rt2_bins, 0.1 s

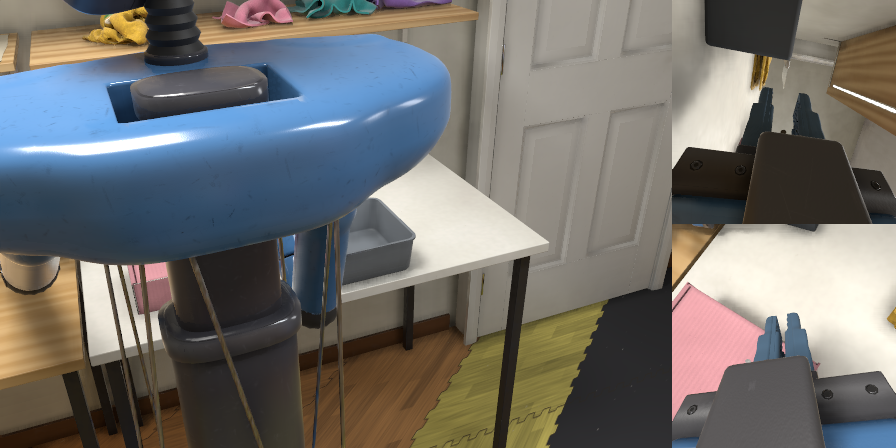R 536 -89 916, 59 49 -64, 64 -77 0, 9. L 711 129 855, 33 -95 0, 0 0 100, 24. Base. Camera -826 118 1584, 82 -31 -48, -37 -93 -3

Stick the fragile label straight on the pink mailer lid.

0 128 128 128 128 128 128 230 129 125 128 129 128 128 199 128 128 128
